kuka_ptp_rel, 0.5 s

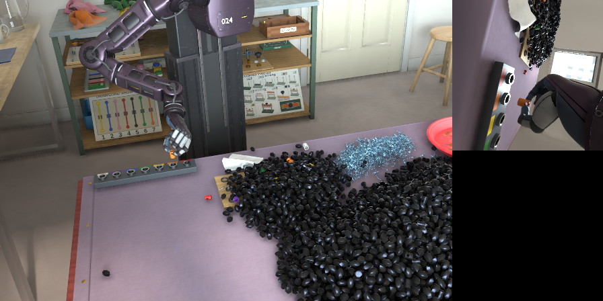R joints -41 52 -16 130 -42 -62 33, 288 -340 63, 29 -73 -62, 94 34 3, 4, tips 15 27 90, 15 49 91, 5 37 58, -8 35 51, -18 33 46. Torso joints 663. Base. Camera 1402 -781 733, -76 42 -49, 52 85 -7

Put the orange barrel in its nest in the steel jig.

PTP_REL {A1 0.65, A2 -0.21, A3 -0.96, A4 -1.42, A5 -0.49, A6 0.71, A7 -1.07}
GRIP(0.0)
